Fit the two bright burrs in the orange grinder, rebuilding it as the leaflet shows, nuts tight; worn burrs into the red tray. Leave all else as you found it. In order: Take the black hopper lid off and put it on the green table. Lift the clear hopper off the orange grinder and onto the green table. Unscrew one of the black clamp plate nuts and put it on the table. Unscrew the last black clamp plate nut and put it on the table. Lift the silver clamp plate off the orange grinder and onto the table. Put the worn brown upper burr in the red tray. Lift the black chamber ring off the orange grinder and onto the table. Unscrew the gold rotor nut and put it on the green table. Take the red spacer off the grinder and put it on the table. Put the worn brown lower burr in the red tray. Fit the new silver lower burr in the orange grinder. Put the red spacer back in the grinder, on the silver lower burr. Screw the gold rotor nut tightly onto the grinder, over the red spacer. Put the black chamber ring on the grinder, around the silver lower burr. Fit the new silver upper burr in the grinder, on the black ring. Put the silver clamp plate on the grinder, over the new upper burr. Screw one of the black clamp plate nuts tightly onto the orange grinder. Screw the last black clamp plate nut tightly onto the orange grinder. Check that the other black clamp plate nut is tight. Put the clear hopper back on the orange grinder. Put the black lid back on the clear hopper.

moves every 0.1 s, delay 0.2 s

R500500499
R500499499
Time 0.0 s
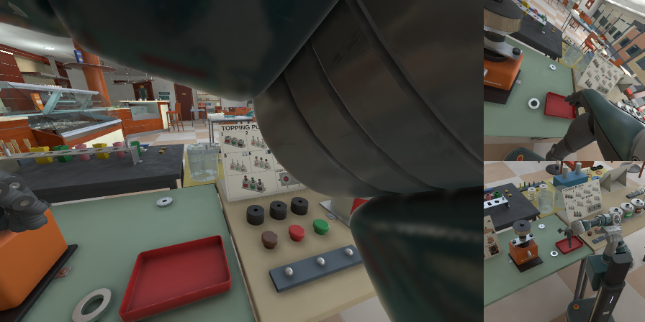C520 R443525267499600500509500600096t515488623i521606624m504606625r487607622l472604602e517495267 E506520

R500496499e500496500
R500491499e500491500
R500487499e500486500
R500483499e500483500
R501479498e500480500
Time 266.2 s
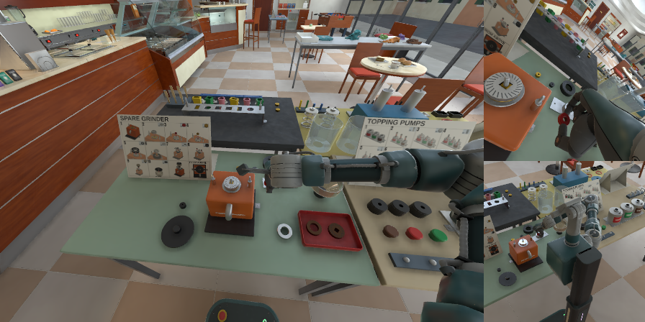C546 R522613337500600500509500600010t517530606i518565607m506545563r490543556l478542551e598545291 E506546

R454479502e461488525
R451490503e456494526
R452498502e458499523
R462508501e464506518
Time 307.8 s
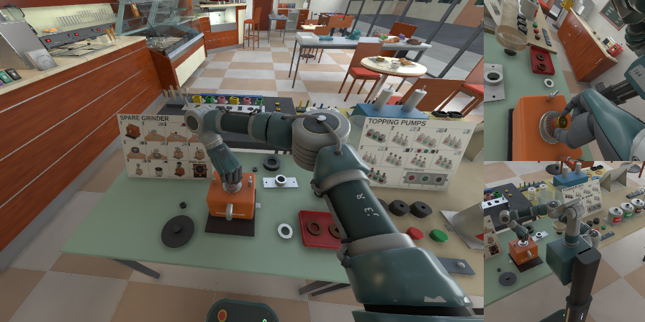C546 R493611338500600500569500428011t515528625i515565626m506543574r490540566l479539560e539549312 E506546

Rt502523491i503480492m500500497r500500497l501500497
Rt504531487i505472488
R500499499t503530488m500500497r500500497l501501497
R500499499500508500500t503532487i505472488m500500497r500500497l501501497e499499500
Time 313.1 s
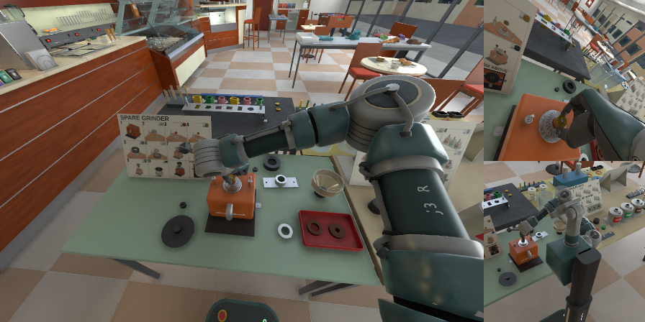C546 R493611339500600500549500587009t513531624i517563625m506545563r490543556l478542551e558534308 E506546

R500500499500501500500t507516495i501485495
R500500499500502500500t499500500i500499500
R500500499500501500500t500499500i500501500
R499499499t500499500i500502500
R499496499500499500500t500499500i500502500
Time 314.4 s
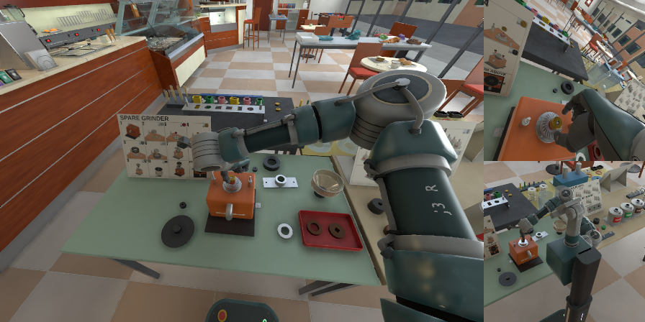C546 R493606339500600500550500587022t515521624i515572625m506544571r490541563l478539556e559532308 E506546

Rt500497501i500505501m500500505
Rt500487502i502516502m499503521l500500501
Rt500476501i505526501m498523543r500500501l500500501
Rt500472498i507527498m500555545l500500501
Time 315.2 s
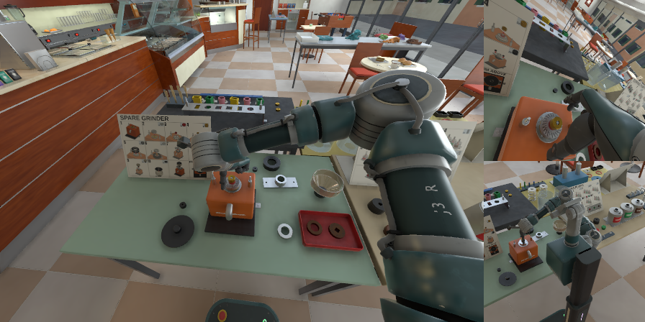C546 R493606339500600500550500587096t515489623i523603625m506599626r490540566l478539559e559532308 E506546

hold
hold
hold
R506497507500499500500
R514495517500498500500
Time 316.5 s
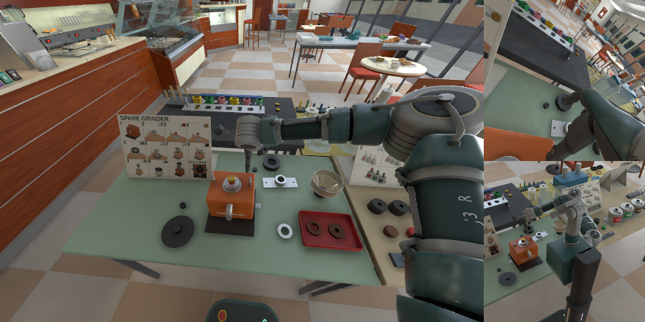C546 R516612365500600499532501595096t515488623i524605625m506607625r490540566l478539559e577538303 E506546

R531522538501491500500e510519498
R531522538501491500500e506521500
R532522538501491500500e502521502
R530523537500492500500e498521502
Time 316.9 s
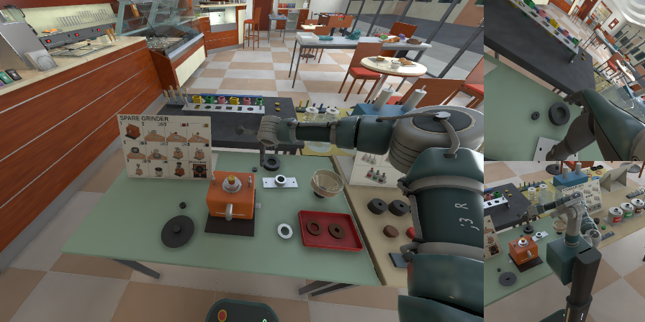C546 R529621381500600500519500598096t515488623i524605625m506607625r490540566l478539559e581544302 E506546

R525525531501494500500
R518528523501496500500
R510533513
R503535506
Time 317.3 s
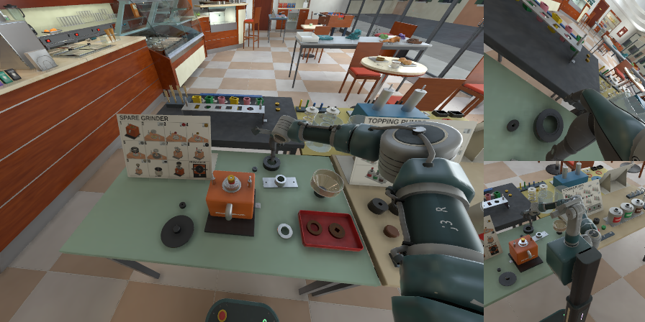C546 R541631394501600500510500600096t515488623i524605625m506607625r490540566l478539559e579553303 E506546

R499530500
R499520499
R499510499e495506501
Re496502501
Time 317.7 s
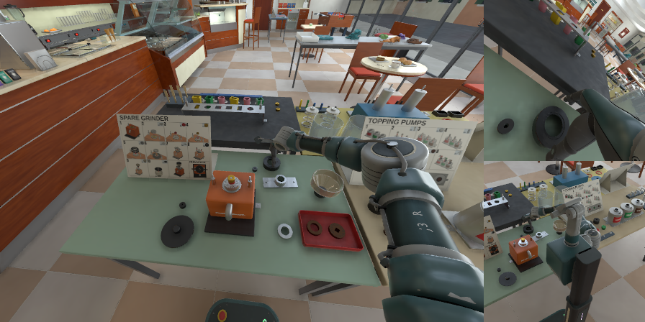C546 R542643396501600500509500600096t515488623i524605625m506607625r490540566l478539559e577561304 E506546

hold
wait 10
R499500498
R499501498500500501500
R498503497
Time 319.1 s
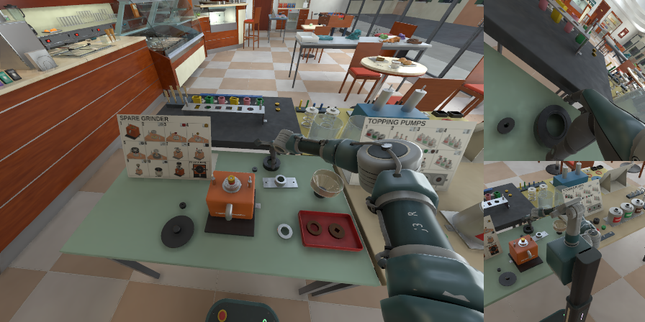C546 R542644396501600500510500600096t515488623i524605625m506607625r490540566l478539559e576562305 E506546

R498504498
R498505498
R499504499
R499504499
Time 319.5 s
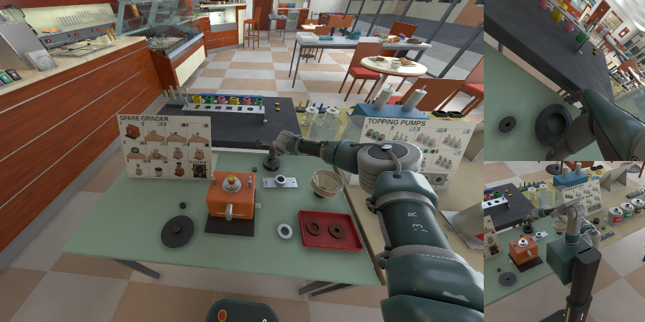C546 R542646395500600500510500600096t515488623i524605625m506607625r490540566l478539559e576563305 E506546

R499504499
R499505498
R499505498
R499505498
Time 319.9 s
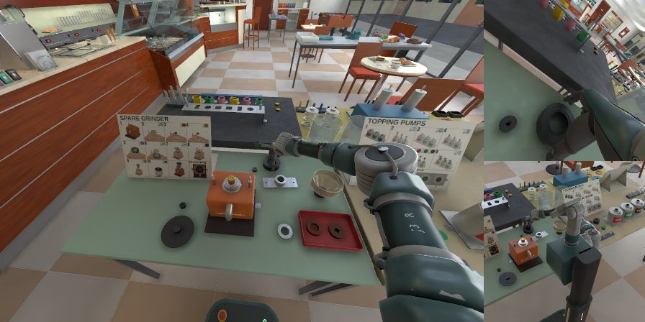C546 R542648396500600500510500600096t515488623i524605625m506607625r490540566l478539559e575564305 E506546

R499504499
R499504499
R499504499
R499505499
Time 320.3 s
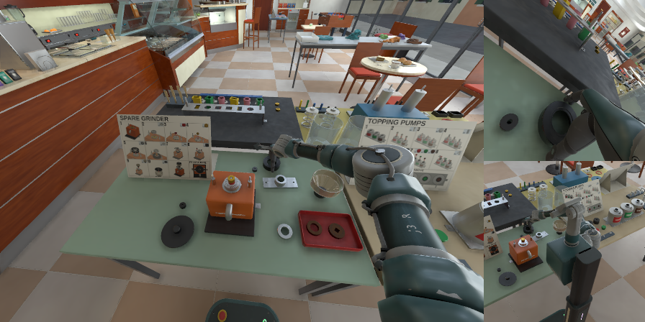C546 R542650395500600500509500600096t515488623i524605625m506607625r490540566l478539559e575566305 E506546

hold
hold
hold
hold
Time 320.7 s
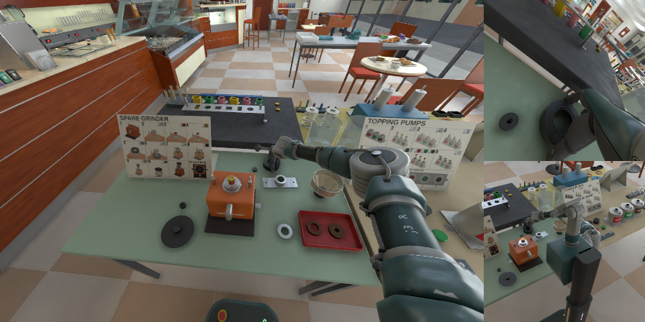C546 R542652395500600500509500600096t515488623i524605625m506607625r490540566l478539559e574567305 E506546

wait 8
Rt500503501i500499500m500498500
Rt500511502i500494501m500493501
Rt500516501i500489500m500488500
Rt500509501i500503499m500487500
Rt500499500m500494500
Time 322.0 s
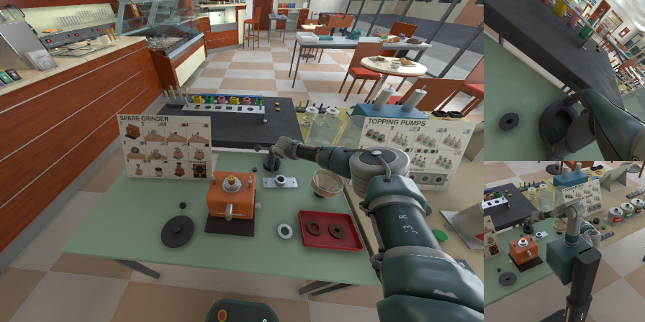C546 R542652396500600500509500600090t515495624i524599626m506600625r490540566l478539559e574567305 E506546

Rt500506502i499501501m500499501r500500499
Rt500517502i499493502m500496501r500500497l501501498
Rt501526502i499489503m500493500
Rt501521501m500490500r500500497l501501497
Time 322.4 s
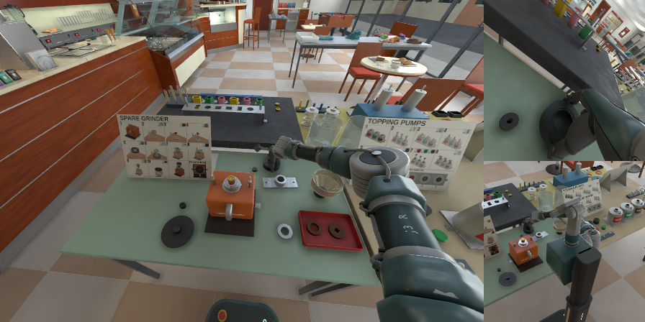C546 R542652396500600500509500600087t515498625i523601626m506598626r490540565l479539559e574567305 E506546

R499494499i500490502m500488499r500500497
R499485498l500500498
R499470499r500500497l500500498e506479499
R500456498t500520501l500500498
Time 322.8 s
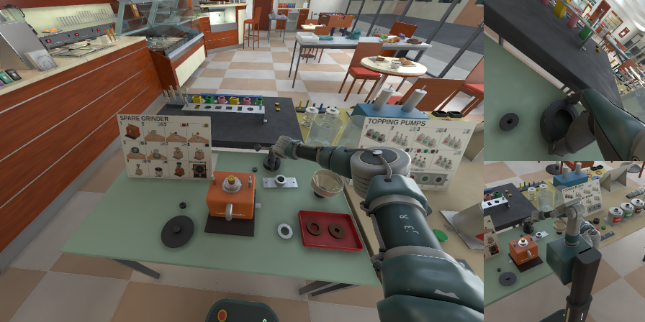C546 R542650395500600500509500600084t515499625i524599626m506597625r490540561l479540556e575565304 E506546

R496450495
R491454489i499493502m501489500r500501497l500501498
R483461480
R475467470e508475495
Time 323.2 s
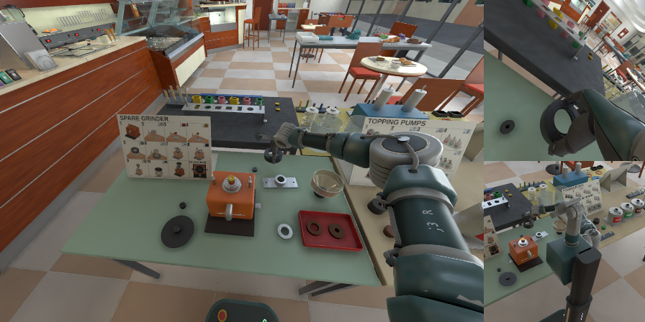C546 R540632394500600500510500600084t515499625i524599626m506597625r490540559l479540554e580554303 E506546

R469470463i499490502m500489500r500501498l500501498e506475495
R466471461e502475496
R466472460499500499500e501479496
R466472460e499481497
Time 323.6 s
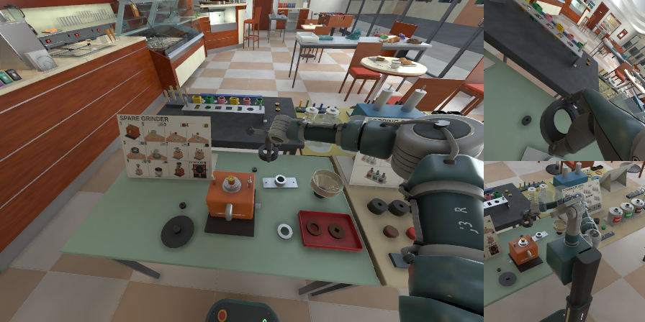C546 R529619381499600501510499600084t514499625i524599626m506597625r490542556l478542551e583543301 E506546

R466472461e496481498
R466471461e493480499
R466472460i498493502r499501500e490481500
R465474459e488481501
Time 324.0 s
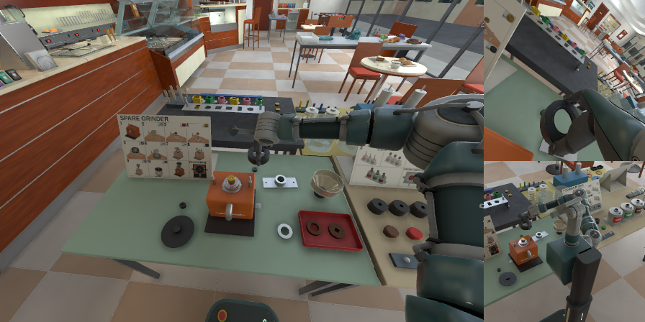C546 R516608365500600501510499600084t515499625i524599626m506597625r490542556l478542551e582535300 E506546

R464477459e483483503
R464480459e480484504
R467485462e480486504
R472491468e481489504
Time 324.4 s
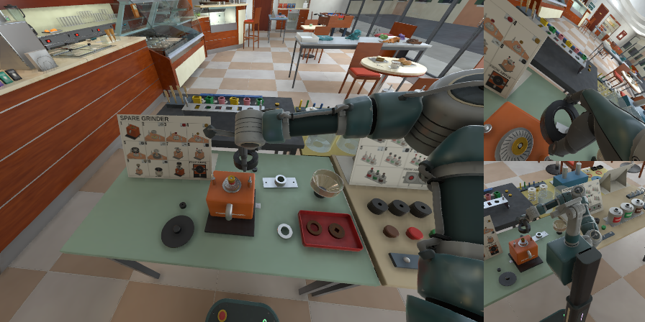C546 R502598349500600500510500600084t515499625i523600626m506597625r490543556l478542551e576527300 E506546

R480504477
R488519486
R494532493
R497539497
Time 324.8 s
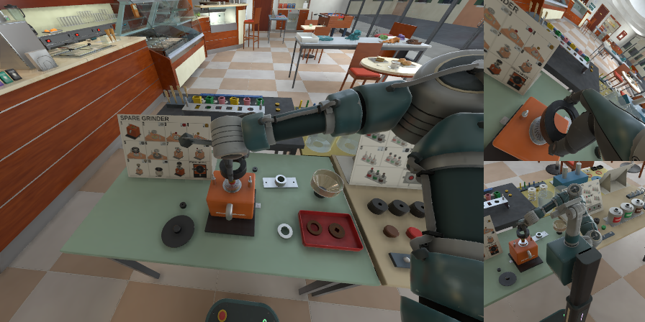C546 R493599339500600500510500600084t515499625i523600626m506597625r490543556l478542551e570526303 E506546

R498536498500499500500
R499527498e497514505
R499514499
R499505499
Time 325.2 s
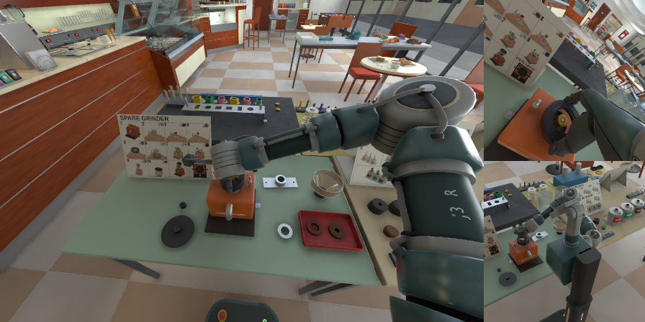C546 R493613338500600500509500600084t515499625i523600626m506597625r490543556l478542551e567534306 E506546

hold
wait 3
R497500500
R497501500
R497503500
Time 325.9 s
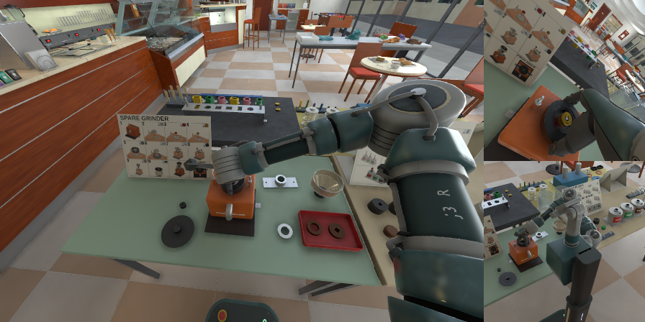C546 R493615338500600500509500600084t515499625i523600626m506597625r490543556l478542551e567535306 E506546

R499504499
R499504499
R499504499
R499504499
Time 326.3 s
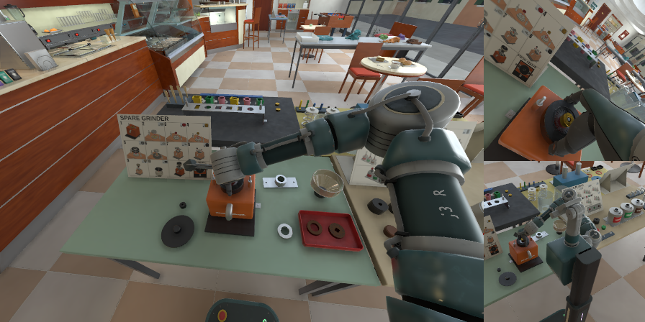C546 R492616339500600500509500600084t515499625i523600626m506597625r490543556l478542551e566536307 E506546

R499504499
hold
R499500500500500500500
R499500499
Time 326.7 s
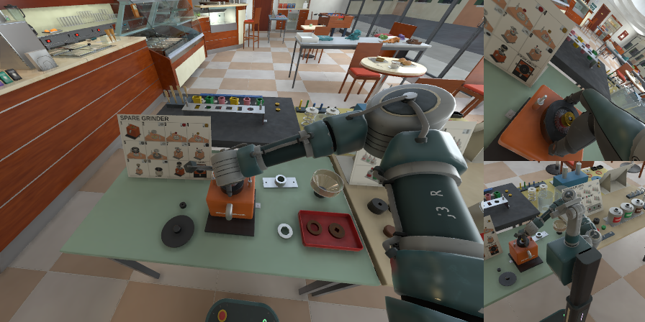C546 R492617339500600501509499600085t514499625i523600626m506597625r490543556l478542551e566536307 E506546

R499500499
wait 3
Rt500518501
R499500499499501499500t500509501i500496501m501495500
Rt500499500i500501500m500501500
